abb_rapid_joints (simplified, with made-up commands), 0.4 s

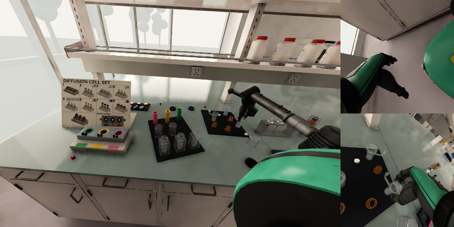R joints -2 78 16 70 43 -77 66, 373 -763 950, -1 1 -100, 7 -100 -1, 35, tips 15 21 124, 23 72 126, 7 71 125, -10 40 59, -21 40 53. L joints -25 9 0 59 3 0 -4, 131 312 419, -13 16 -98, -99 7 14, 96, tips 15 12 123, 21 -106 124, 4 -106 125, -13 -107 122, -28 -104 102. Torso joints 269. Base. Head -32 28. Camera 122 -49 1343, 70 -47 -54, -53 -85 5
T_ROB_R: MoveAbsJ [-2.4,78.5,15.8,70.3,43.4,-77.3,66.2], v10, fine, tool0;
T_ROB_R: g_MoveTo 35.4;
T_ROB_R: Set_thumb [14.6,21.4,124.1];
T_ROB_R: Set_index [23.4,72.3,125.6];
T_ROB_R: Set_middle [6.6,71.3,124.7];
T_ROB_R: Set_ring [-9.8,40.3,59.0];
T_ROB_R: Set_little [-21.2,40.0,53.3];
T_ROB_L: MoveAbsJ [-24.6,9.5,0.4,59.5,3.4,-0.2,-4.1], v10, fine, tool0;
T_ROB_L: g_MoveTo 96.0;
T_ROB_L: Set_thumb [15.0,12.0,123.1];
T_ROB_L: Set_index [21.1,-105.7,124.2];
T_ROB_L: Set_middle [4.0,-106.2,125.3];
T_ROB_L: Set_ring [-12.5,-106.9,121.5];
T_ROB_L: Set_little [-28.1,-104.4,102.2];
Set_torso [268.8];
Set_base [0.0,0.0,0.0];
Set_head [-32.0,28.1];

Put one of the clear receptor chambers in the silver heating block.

T_ROB_R: MoveAbsJ [-1.5,92.9,3.6,70.4,62.1,-67.7,61.3], v150, fine, tool0;
T_ROB_R: g_MoveTo 20.0;
T_ROB_R: Set_thumb [16.1,37.9,120.6];
T_ROB_R: Set_index [22.9,63.8,123.6];
T_ROB_R: Set_middle [5.6,65.3,122.8];
T_ROB_R: Set_ring [-9.8,42.1,55.7];
T_ROB_R: Set_little [-21.4,41.5,51.1];
T_ROB_L: MoveAbsJ [-24.6,9.5,0.3,59.5,3.4,-0.1,-4.0], v10, fine, tool0;
